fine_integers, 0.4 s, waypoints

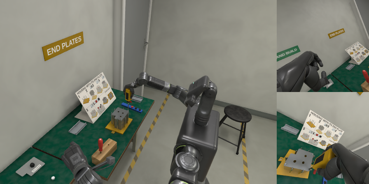R 537 -401 274, 4 5 -100, 97 -26 2, 36, tips 13 21 124, 20 71 125, 3 72 125, -13 68 121, -28 68 109. L 447 342 447, 44 -49 -75, -74 27 -61, 7, tips 18 -31 106, 18 -63 108, 6 -44 74, -10 -40 66, -21 -39 60. Base. Camera 39 782 1138, 28 -79 -54, -93 -37 7
53698,-40053,27367,-24813,-19019,-879,3559,1330,2120,12421,1968,7129,12526,298,7229,12498,-1264,6780,12146,-2780,6814,10943,44738,34213,44734,-14971,24020,-10526,708,1769,-3123,10603,1763,-6303,10831,632,-4359,7421,-963,-4043,6623,-2120,-3916,5956,0,0,0

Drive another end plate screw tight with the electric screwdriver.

53577,-40029,26349,-24775,-18986,-784,2013,1511,6322,10724,1978,4673,11728,373,5844,11990,-1119,5857,11874,-2771,6800,10942,44861,34131,44724,-14979,24027,-10518,706,1768,-3119,10596,1784,-6199,10813,626,-4401,7404,-970,-3982,6556,-2099,-3912,5951,-54,87,5
